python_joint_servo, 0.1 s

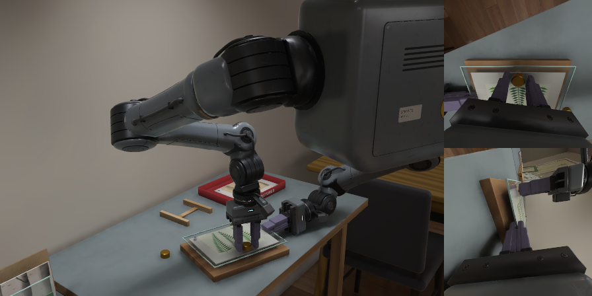R joints 27 24 -54 56 -60 41 83, 401 -16 41, -8 99 -13, -1 13 99, 4. L joints 65 26 -102 107 -74 -27 163, 332 93 58, 0 0 -100, 11 99 0, 36. Torso joints 643. Base. Camera -593 636 682, 84 -43 -32, -46 -89 -1
right.servo_j([0.475, 0.415, -0.934, 0.979, -1.047, 0.707, 1.455])
right.gripper.move(0.004)
left.servo_j([1.140, 0.462, -1.774, 1.871, -1.297, -0.478, 2.842])
left.gripper.move(0.036)
torso.move(0.643)
base.move(0.000, 0.000, 0.000)

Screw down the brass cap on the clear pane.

right.servo_j([0.473, 0.417, -0.932, 0.986, -1.045, 0.697, 1.459])
left.servo_j([1.141, 0.462, -1.774, 1.871, -1.297, -0.478, 2.840])
left.gripper.move(0.000)
